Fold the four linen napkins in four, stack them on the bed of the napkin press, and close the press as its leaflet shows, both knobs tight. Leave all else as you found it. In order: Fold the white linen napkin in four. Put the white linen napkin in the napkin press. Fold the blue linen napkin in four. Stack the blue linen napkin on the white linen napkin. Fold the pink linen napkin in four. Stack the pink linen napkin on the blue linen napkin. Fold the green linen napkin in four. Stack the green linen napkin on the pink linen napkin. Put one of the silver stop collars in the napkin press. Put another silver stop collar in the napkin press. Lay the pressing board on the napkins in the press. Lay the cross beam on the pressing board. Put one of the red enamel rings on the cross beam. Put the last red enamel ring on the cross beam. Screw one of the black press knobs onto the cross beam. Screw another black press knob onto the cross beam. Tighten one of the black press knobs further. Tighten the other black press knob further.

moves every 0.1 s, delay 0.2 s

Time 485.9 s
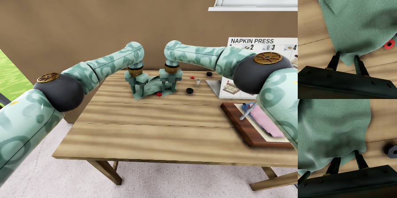C541 R524586368500600504600500505044e561526304 L482586361500600500587500451043e445535298 E497541

R500502499 L500502499
R500502500 L500503499
R500503500
hold
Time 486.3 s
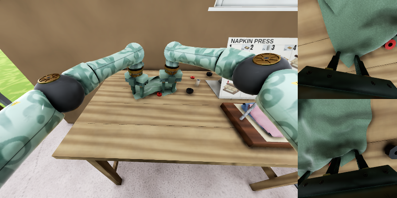C541 R524587368500600504600500505044e561526304 L483587361500600501587500451043e445536298 E497541

hold
hold
R500502500
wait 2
R500502500500500500490 L500503500500500501492
hold
L499502500
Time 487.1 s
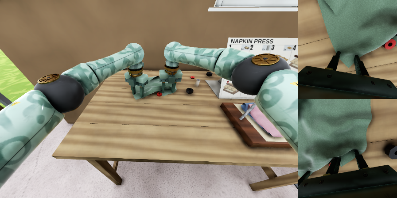C541 R524587369500600504600500505044e561526304 L483587361501600501587500451043e445536298 E497541

hold
R500503499500500500491 L499503500500500501490
hold
R500502500
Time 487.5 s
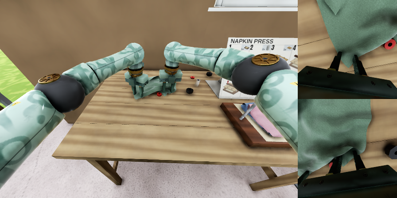C541 R524587368500600504600500505025e561526304 L483587361500600501587500451025e445536298 E497541

hold
R500503500500500500492 L499502500500500500491
hold
L499503500
R500502500
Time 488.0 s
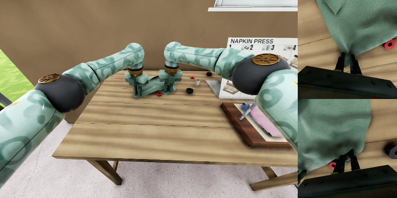C541 R524587368500600504600500505017e561526304 L483587361501600501587500451017e445536298 E497541

R500502500500500500491 L499503500500500501492
R500503500500500500491 L499503500500500501492
R500503500500500500495 L499503500500500501495
L499503500499500500495
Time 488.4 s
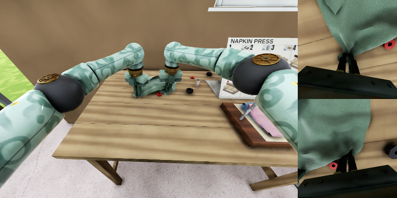C541 R524587368500600504600500505007e562526304 L483587361500600501587500451009e445536298 E497541

hold
R500502500
hold
hold
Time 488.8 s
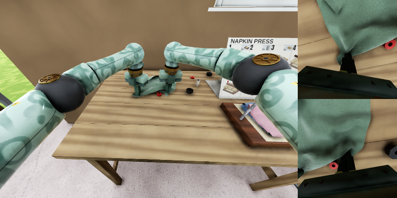C541 R524587368500600504600500505002e562526304 L483587361501600500587500451000e445536298 E497541

R500503500
hold
hold
hold
L500503500
R500502500
hold
R500503500
hold
hold
hold
hold
hold
hold
hold
hold
hold
R500502500
hold
R500503500
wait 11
R500502500
hold
R500503500
hold
hold
hold
hold
hold
hold
hold
hold
hold
hold
R501497500500497500500
R501494500500494501500
R502490501500491501500
R503488500500488501500
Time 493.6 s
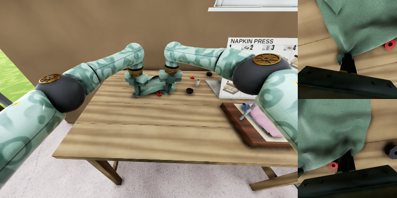C541 R524586368499600504600500508002e562526304 L483587361501600500587500451000e445536298 E497541

R503488500501486501500
R504491500501485502500
R505493499501485502500
R505494499502484502500
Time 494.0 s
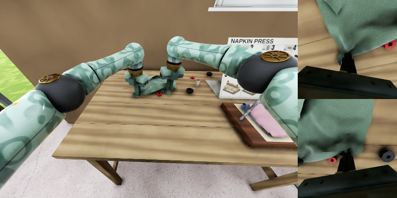C541 R526582369496600505596502527002e565525304 L483587361501600500587500451000e445536298 E497541

R506494499502484502500
R507495499502484502500
R507496498502484502500
R507497498501485502500
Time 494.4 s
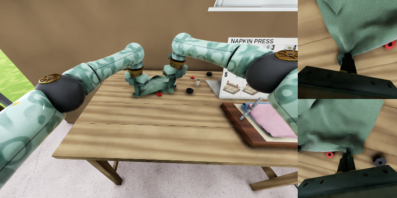C541 R528579368492600506587504550002e571524303 L483587361501600500587500451000e445536298 E497541

R507499498501488501500
R505500499501492501500
R503500499501496501500
hold
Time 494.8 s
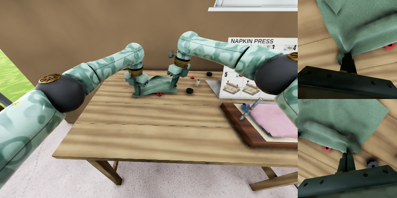C541 R531578367488599506574505567002e576526302 L483587361501600500587500451000e445536298 E497541

R500499500
hold
L500499500500500500507
L500498500
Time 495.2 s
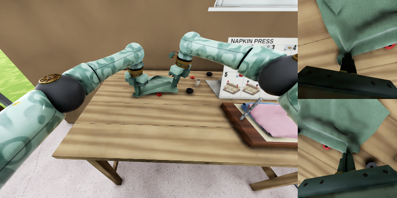C541 R531578367487599506573505568002e576526302 L483587361501600500587499451000e446536298 E497541

L499497499500500501507
R500499499 L499492499
L499488499501500500524
L500487500
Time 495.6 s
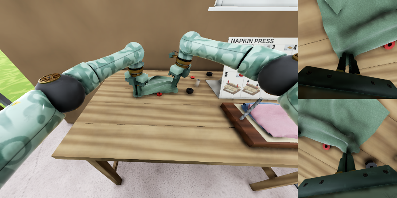C541 R532578367487599506573505568002e577525302 L482586360500600500587500451010e446535298 E497541

L500489500500500500512
R500500499500499500500 L500490500
L500493501
L500496500
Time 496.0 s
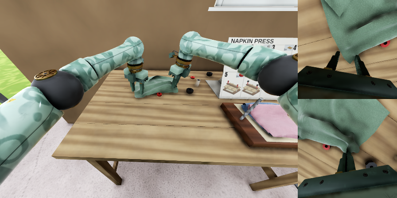C541 R532578367487599506573505568002e576526302 L482581361500600501587500451046e446532298 E497541

hold
hold
hold
L500500498500504500500
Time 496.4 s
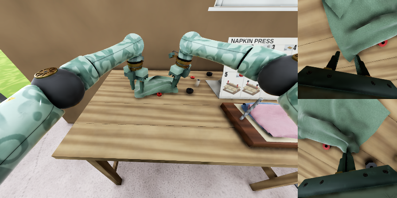C541 R532578367487599506573505569002e577526302 L482579361500600501587500451046e447532298 E497541

L500500497500508500500
L499499496500513500500
L500499494500517500500
L500500494500518500500
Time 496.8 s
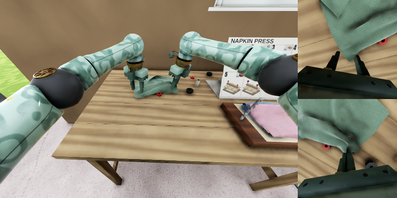C541 R532578367487599506573505569002e577526302 L482580360500600501583500444046e445532298 E497541

L500500495500518500497
L500499495500519500500
L499499495500519500500
L499500495499518500500
